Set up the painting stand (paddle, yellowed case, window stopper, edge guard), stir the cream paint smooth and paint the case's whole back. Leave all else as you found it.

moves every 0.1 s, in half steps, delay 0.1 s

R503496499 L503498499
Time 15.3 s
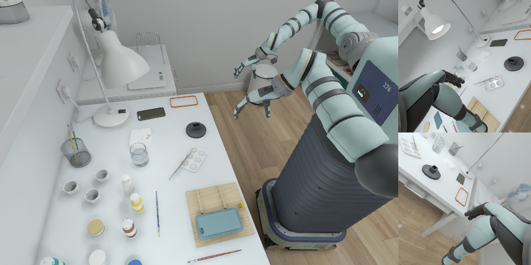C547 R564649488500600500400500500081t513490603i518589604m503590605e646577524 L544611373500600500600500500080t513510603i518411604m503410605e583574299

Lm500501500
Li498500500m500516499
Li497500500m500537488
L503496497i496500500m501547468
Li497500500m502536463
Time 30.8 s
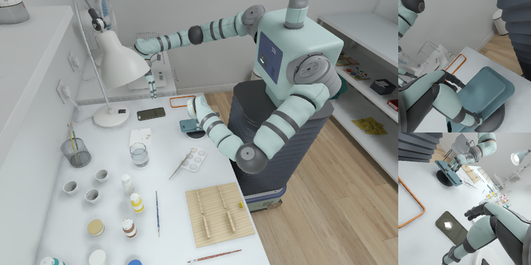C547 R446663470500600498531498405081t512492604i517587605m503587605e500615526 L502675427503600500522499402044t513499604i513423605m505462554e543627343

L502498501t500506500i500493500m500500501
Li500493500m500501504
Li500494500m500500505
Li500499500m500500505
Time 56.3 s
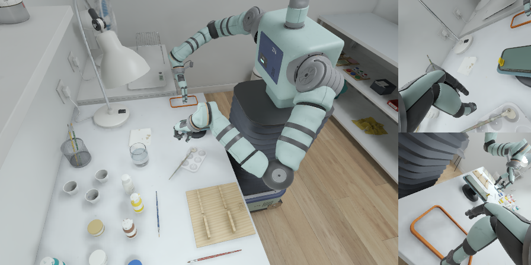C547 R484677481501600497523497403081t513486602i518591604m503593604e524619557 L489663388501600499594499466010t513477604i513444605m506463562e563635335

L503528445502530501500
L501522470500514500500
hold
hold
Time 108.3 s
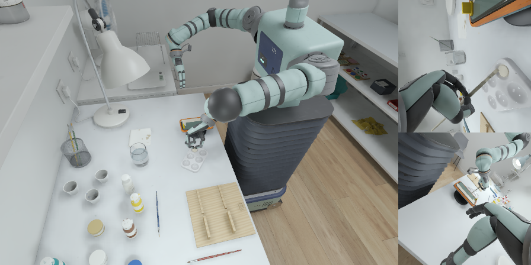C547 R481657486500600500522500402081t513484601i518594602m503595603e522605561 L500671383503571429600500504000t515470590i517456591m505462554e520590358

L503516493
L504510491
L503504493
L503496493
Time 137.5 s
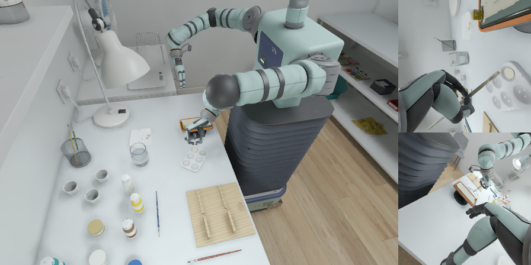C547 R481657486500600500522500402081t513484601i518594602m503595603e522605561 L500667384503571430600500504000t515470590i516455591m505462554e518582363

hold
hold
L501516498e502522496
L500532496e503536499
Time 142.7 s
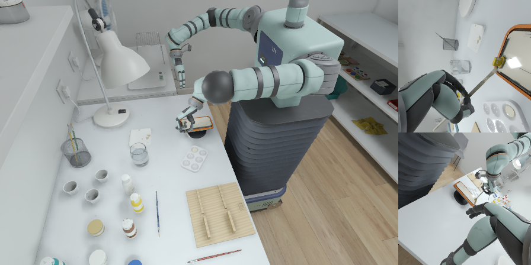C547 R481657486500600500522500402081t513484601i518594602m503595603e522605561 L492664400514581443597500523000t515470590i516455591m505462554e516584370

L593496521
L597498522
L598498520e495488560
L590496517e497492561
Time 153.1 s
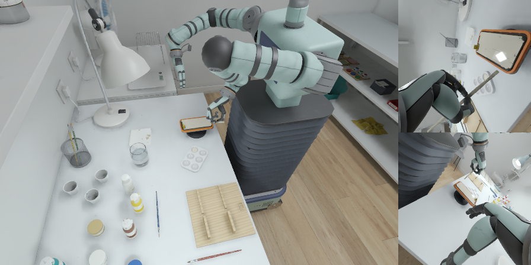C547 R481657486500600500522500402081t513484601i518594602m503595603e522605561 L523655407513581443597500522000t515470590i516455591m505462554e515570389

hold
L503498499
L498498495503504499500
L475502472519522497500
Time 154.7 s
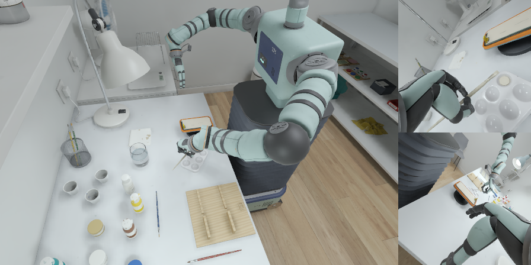C547 R481657486500600500522500402081t513484601i518594602m503595603e522605561 L491676379500600500587500450000t515470590i516455591m505462554e550585322

L501510498
hold
hold
hold
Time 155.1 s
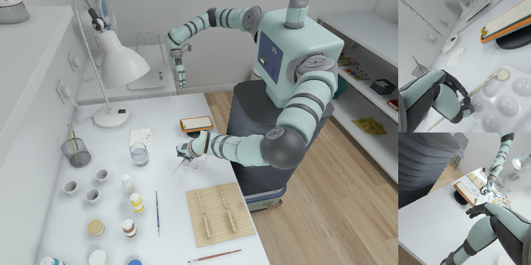C547 R481657486500600500522500402081t513484601i518594602m503595603e522605561 L491679378500600500587500450000t515470590i516455591m505462554e549589323

hold
L502516501t499497499
L502532501
L503532499
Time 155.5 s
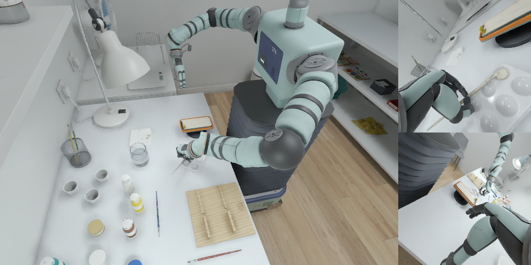C547 R481657486500600500522500402081t513484601i518594602m503595603e522605561 L491682378500600500587500450000t515470591i516455591m505462554e549591323

L502522501
L502510501
hold
hold
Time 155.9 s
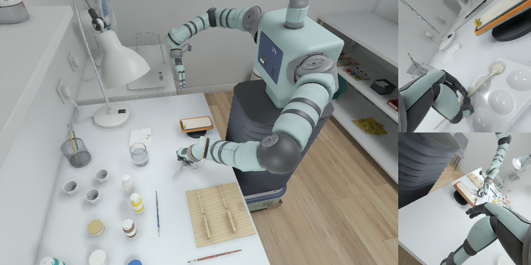C547 R481657486500600500522500402081t513484601i518594602m503595603e522605561 L491686378500600500587500450000t514470591i516455591m505462554e549596324

hold
hold
Lt500499499i500502499
Lt500501500i500499500
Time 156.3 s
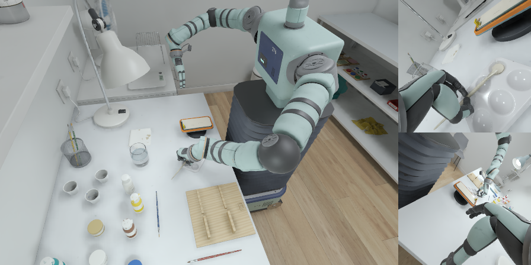C547 R481657486500600500522500402081t513484601i518594602m503595603e522605561 L491686378500600500587500450000t514470591i516455591m505462554e549596324

hold
Lt500502500i500498500
Lt500503500i500497500
Lt500504500i499496500
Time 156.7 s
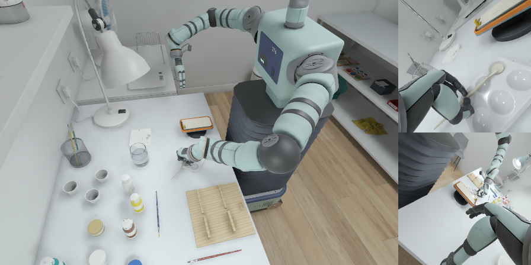C547 R481657486500600500522500402081t513484601i518594602m503595603e522605561 L491686378500600500587500450001t514471590i516454591m505462554e549596324

Lt500507500i499491500m500501503
Lt500504500m500501506
Lm500501506
Lm500500505
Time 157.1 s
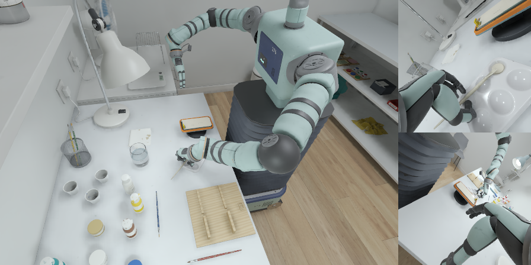C547 R481657486500600500522500402081t513484601i518594602m503595603e522605561 L491686378500600500587500450010t514477590i515445591m505464558e549596324

L502490501
L502480501t500501500m500500502
L508458501t500504500i499496500
L516434502t500503500i499498500e506442492
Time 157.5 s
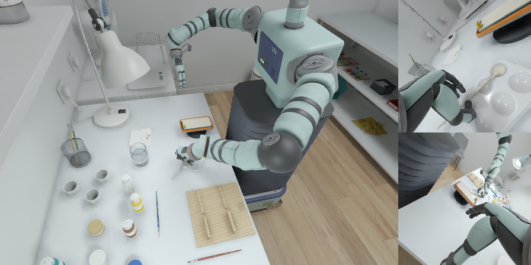C547 R481657486500600500522500402081t513484601i518594602m503595603e522605561 L491684378500600500587500450010t514477590i515444591m505464562e549594323

L522420505t500505500i499494500e510432491
L526416506t500505500
L526418504t499506500i499494500
L524418504t498507501i499493500
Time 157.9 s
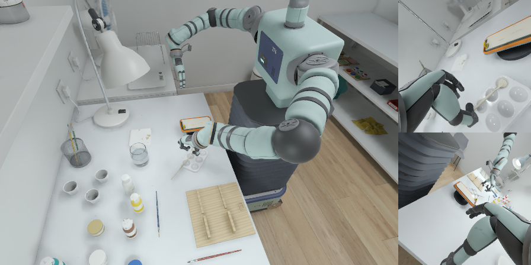C547 R481657486500600500522500402081t513484601i518594602m503595603e522605561 L496666379499600500587501450019t514483590i514438592m505464562e553581321

L518440503
L508474501t499504500
hold
L500498500t501501500
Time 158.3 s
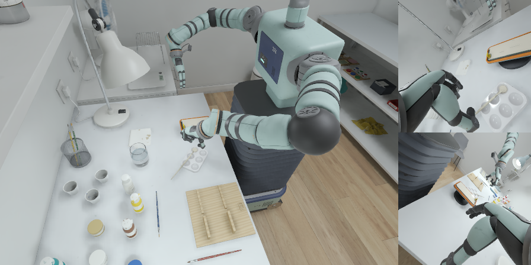C547 R481657486500600500522500402081t513484601i518594602m503595603e522605561 L498657380500600500587500450028t512489591i513432591m505464562e557572319

hold
hold
hold
hold
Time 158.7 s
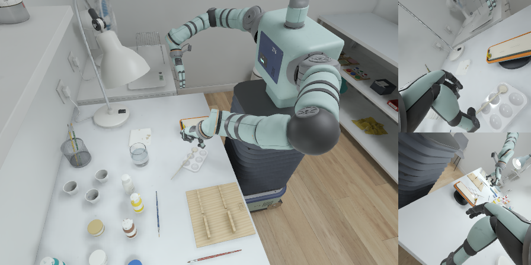C547 R481657486500600500522500402081t513484601i518594602m503595603e522605561 L498657380500600500587500450029t513489591i513432591m505464562e557572319

hold
hold
hold
hold
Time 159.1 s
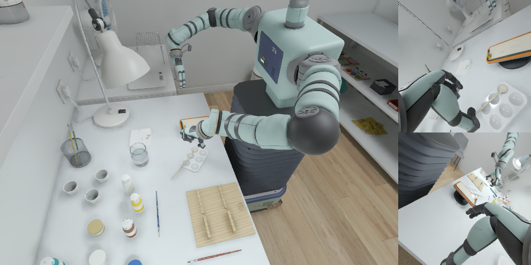C547 R481657486500600500522500402081t513484601i518594602m503595603e522605561 L498657380500600500587500450029t513489591i513432591m505464562e557572320

hold
hold
hold
hold
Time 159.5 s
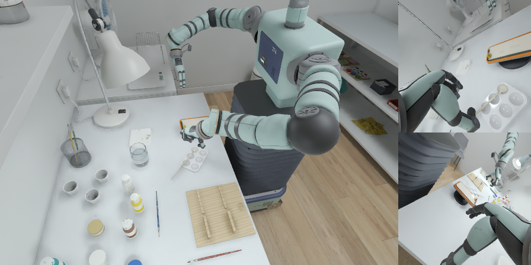C547 R481657486500600500522500402081t513484601i518594602m503595603e522605561 L498657380500600500587500450029t513489591i513432591m505464562e557572320

hold
hold
hold
hold
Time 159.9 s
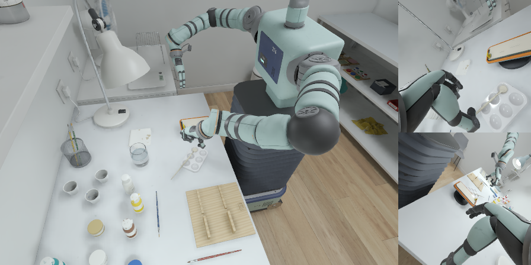C547 R481657486500600500522500402081t513484601i518594602m503595603e522605561 L498657380500600500587500450029t513489591i513432591m505464562e557572320

done
